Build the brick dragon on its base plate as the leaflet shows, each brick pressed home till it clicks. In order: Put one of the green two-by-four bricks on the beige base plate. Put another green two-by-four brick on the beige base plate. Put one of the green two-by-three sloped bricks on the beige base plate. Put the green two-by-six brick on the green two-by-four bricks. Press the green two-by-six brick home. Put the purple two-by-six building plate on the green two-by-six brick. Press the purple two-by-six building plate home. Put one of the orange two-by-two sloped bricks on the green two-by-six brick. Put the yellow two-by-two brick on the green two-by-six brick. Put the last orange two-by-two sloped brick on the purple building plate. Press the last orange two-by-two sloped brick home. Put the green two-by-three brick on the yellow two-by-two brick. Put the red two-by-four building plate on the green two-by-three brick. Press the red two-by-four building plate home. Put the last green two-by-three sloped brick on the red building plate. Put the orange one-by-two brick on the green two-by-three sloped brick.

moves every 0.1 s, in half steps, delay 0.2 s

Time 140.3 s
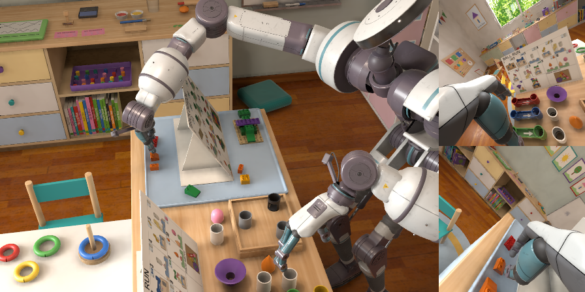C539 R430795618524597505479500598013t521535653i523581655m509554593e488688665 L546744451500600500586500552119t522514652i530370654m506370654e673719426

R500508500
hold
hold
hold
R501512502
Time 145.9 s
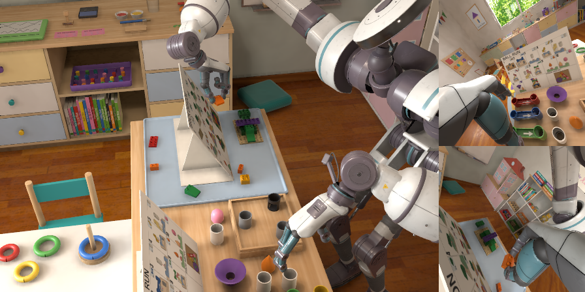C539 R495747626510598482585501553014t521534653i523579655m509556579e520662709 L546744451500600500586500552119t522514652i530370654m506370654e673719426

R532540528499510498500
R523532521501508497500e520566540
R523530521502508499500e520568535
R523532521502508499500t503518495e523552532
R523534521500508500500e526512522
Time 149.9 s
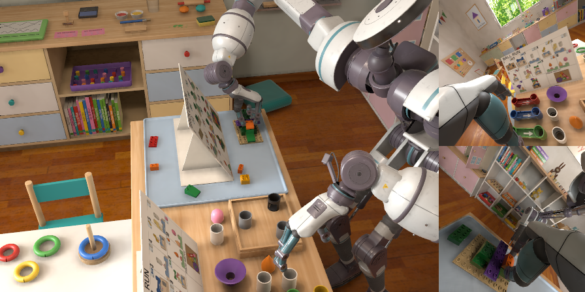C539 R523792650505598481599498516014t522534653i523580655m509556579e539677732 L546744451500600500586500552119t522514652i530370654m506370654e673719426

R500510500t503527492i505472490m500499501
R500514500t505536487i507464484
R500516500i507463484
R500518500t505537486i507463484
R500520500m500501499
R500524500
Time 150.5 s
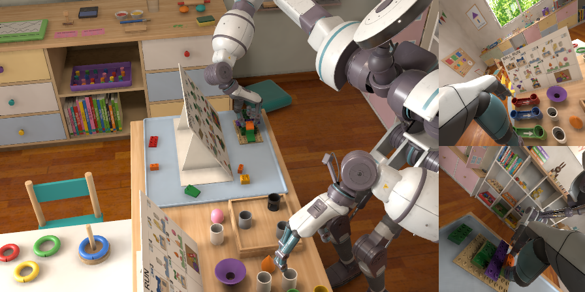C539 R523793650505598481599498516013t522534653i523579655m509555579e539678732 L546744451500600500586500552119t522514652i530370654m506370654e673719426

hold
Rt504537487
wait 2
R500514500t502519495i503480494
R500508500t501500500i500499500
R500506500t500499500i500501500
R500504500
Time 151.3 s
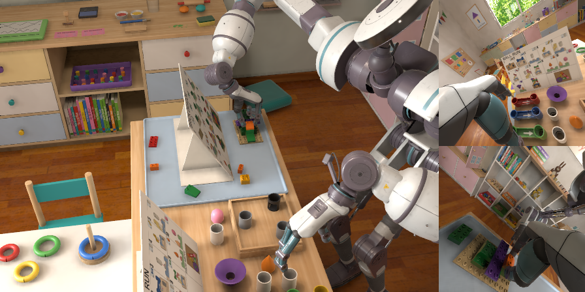C539 R523793650505598481599498516014t521534653i523579655m509556578e539678732 L546744451500600500586500552119t522514652i530370654m506370654e673719426

R502500499t500500499i500500499
R502496499t500499500
R502490499501506502500t500496500i499504500m500500501
R499482498501514502500t501493500i499509500m500499506
R501470497503522501500m500500507
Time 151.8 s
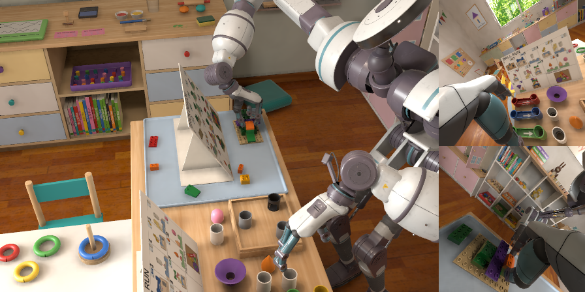C539 R523793650505598481599498515018t521531653i523582655m509556578e539677732 L546744451500600500586500552119t522514652i530370654m506370654e673719426

R500462494503528501500t500498501i499504500m500500507
R498458490504534500500t500502501m499500507
R498460484504536499500i500499500m499499506
R498466477502538499500m500500503
R495472470502538499500m500500502
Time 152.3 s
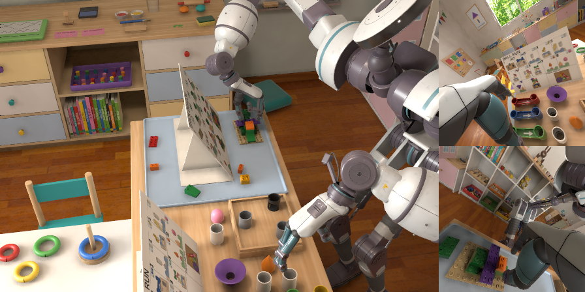C539 R523784649499599484600499491026t522526654i522590655m509555589e544667731 L546744451500600500586500552119t522514652i530370654m506370654e673719426

R494480462504538499500i500499500m500500502
R491486454504536499500
R488494447502536499500
R485498439501538497500
R485504433501538497500m500500501e470528494
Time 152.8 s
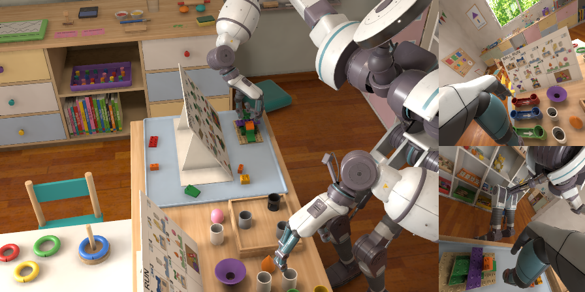C539 R521778639495599489591500458024t522528654i522589655m508555592e547661730 L546744451500600500585500552119t522514652i530370654m506370654e673719426

R483508427502538499500
R482512421502538499500
R482516419501536497500
R485518422499534498500e455536483
R487518428499532498500e457536482
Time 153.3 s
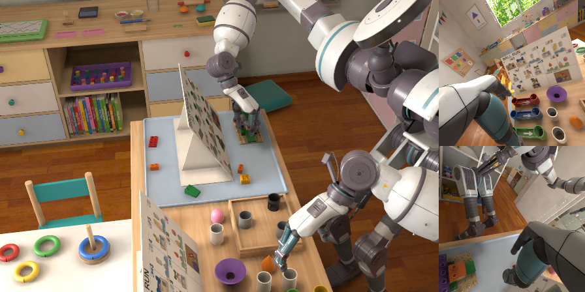C539 R517780621495600495571500429024t522528654i522589655m508555593e538667727 L546744451500600500585500552119t522514652i530370654m506370654e673719426

R493518432499530498500e455520472
R496520435499528498500
R498524434499528498500
R502528428499530498500
R507534422499532498500
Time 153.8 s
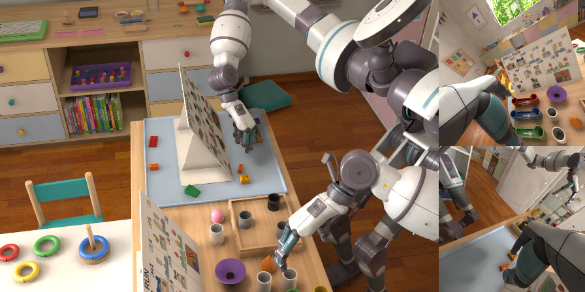C539 R515785603497600498548500413024t522528654i522589655m508555593e525671719 L546744451500600499586500552119t522514652i530370654m506370654e673719426

R510538425499534498500
R512538436499534498500
R510532453497530499500
R505526474497524499500
R503518492497516499500
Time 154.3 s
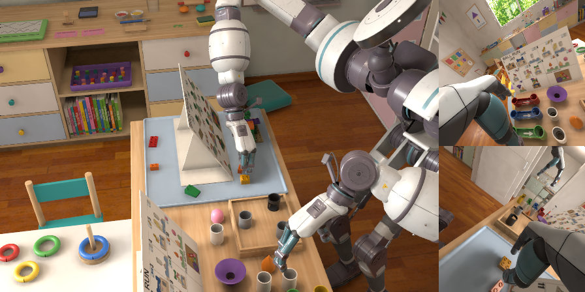C539 R516793585499600501520501402024t522528654i522589655m508555593e509653686 L546744451500600500585500552119t522514652i530370654m506370654e673719426

hold
R501504502498502501500
hold
hold
hold
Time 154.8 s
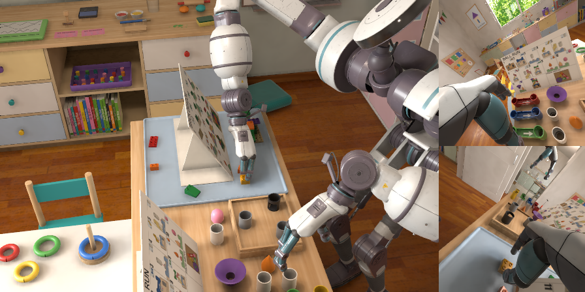C539 R517797584500600500510500401024t522528654i522589655m508555593e506649673 L546744451500600500586500552119t522514652i530370654m506370654e673719426

R500502500
R501512502
R499524503500502500500
R498530501
R500528500
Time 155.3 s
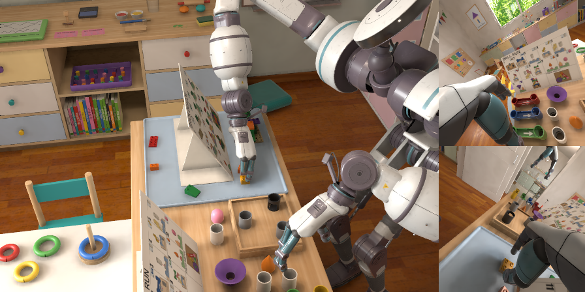C539 R517798584500600500510500401024t522528654i522589655m508555593e505650673 L546744451500600500585500552119t522514652i530370654m506370654e673719426

R500520500
R500510500
R500504500
hold
hold
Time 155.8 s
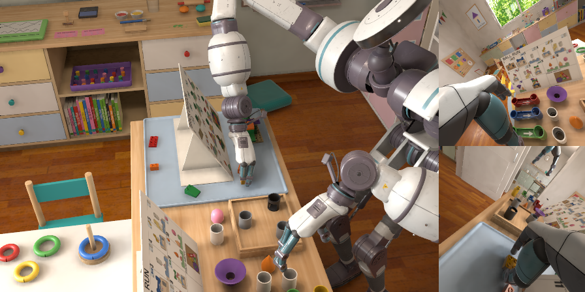C539 R517803584500600500509500400024t522528654i522589655m508555593e502653669 L546744451500600500586500552119t522514652i530370654m506370654e673719426

hold
Rt500505500i501496500
Rt500506500i501494500
Rt500506500
Rt499506500i500494500
Rt499505500i500495500
Rt500503499i500496499
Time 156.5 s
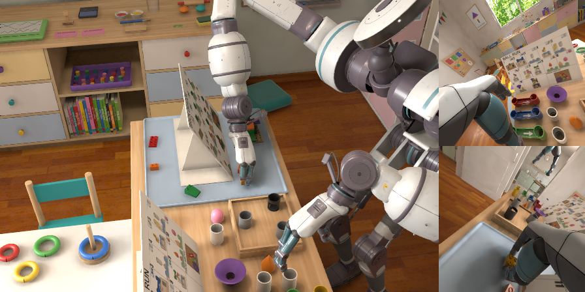C539 R517804584500600500509500400016t522533654i523584655m508555593e502653669 L546744451500600500586500552119t522514652i530370654m506370654e673719426

Rt501509497i501490497m500500497
Rt502516495i503484495m500499496
Rt502518495i503484495
Rt502518495i503483495m500500496
Rm500500496
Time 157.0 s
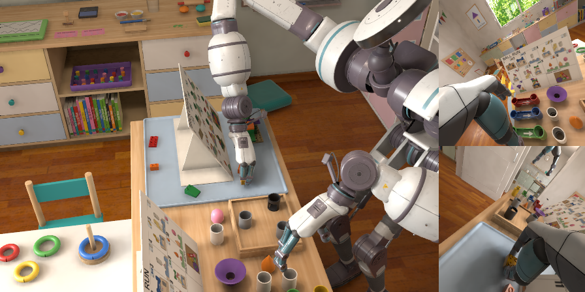C539 R517804584500600500509500400013t521535653i523581654m509554590e502653669 L546744451500600500586500552119t522514652i530370654m506370654e673719426

Rm500500496
Rm500500496
R499494503500496500500
R500482504500490500500m500500496
R498470511500484500500
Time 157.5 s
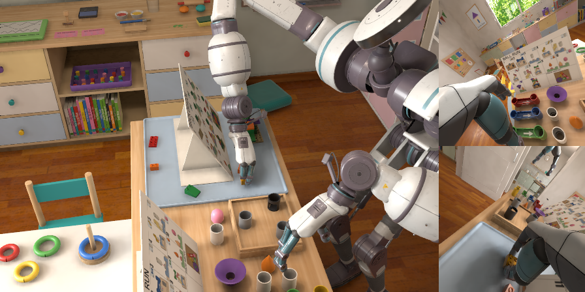C539 R517804584500600500510500400012t521535653i524581654m509554584e502653669 L546744451500600500586500552119t522514652i530370654m506370654e673719426

R499460524500476500500m500500497e534534609
R497458542500468500500e544558637
R496462555502464499500m500501498e550572646
R496466568502462499500e556578633
R495470577502462499500e560572616
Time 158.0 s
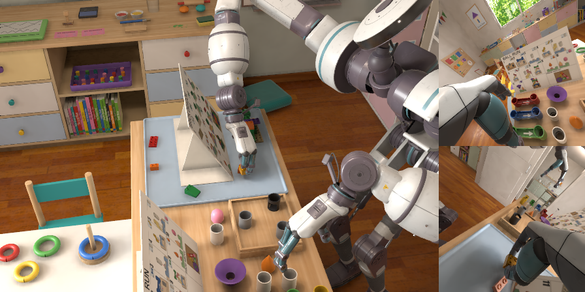C539 R516795590499600499530500405012t521535653i524581654m509554580e509660691 L546744451500600500586500552119t522514652i530370654m506370654e673719426

R497474581502462499500
R497476581502464499500e553532565
R499478580502464499500
R501478581504462499500
R506478581504462499500
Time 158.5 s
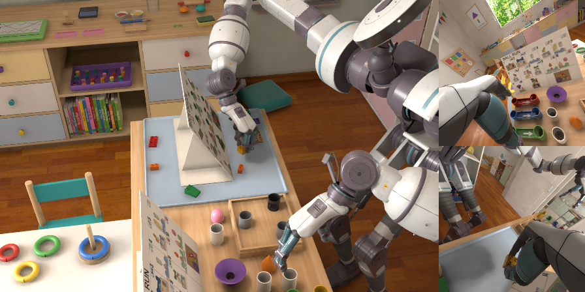C539 R516788610499600498560499420013t521535653i524581654m509555579e524677720 L546744451500600500586500552119t522514652i530370654m506370654e673719426

R508478583504462499500
R510478582504462500500t503518495m500501500
R514480580504462500500
R513484579504462499500
R511488579504462499500
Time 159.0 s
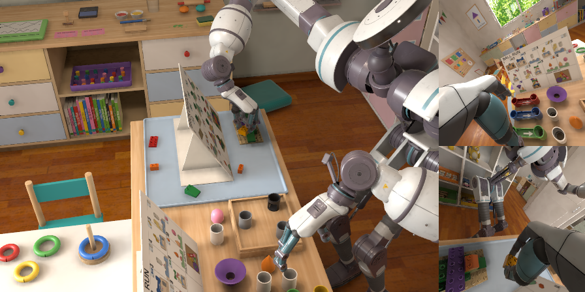C539 R518782631499600498584500446013t522535653i524581654m509556579e535673728 L546744451500600500586500552119t522514652i530370654m506370654e673720426

R508492581504462499500
R505494580502462499500
R502498578502462499500
R503502574504460499500
R501508568504462500500
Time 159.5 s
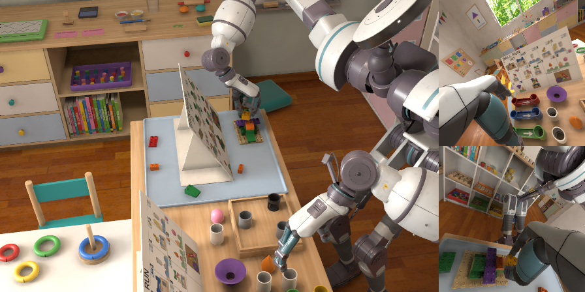C539 R520780651500600497597500477013t522535653i524581654m509556579e543663728 L546744451500600500586500552119t522514652i530370654m506370654e673720426

R500516556503464501500
R501520542502466499500
R499522526504472499500
R499518513504482500500
R500512504503490501500
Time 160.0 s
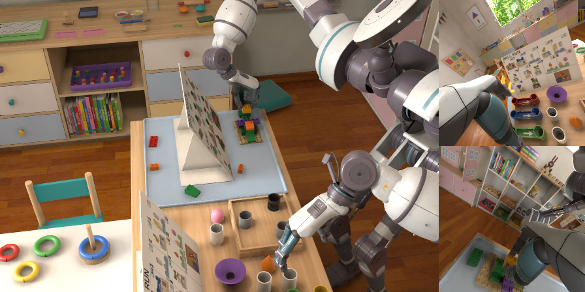C539 R520783665501600498600499510013t522535653i524581654m509556579e546659728 L546744451500600500586500552119t522514652i530370654m506370654e673720426

hold
hold
hold
hold
R500512500497500499500
R501522502497502497500
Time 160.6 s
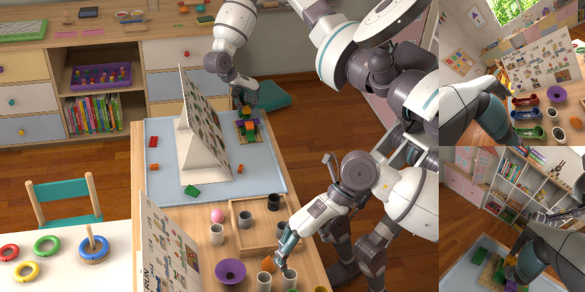C539 R520785667500600499599500516013t522535653i524581654m509556579e543661728 L546744451500600500586500552119t522514652i530370654m506370654e673720426

R500526500
R497520499
R499512498
R500506500
R500502500
